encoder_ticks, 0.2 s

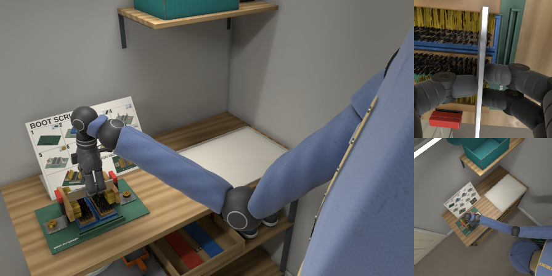R joints 33 -10 -7 79 -10 -109 -138, 907 -17 145, 8 4 -100, -93 36 -6, 1, tips 0 -15 158, 15 8 160, -15 8 160. Torso joints 927. Base. Camera 83 538 901, 48 -71 -52, -83 -56 1
2424,1931,1967,2951,1932,810,476,1,0,-15,158,15,8,160,-15,8,160,927,0,0,2048

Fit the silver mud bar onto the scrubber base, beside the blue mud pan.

2380,1925,1952,2994,1927,805,493,0,0,-7,154,15,1,157,-15,1,157,927,0,0,2048
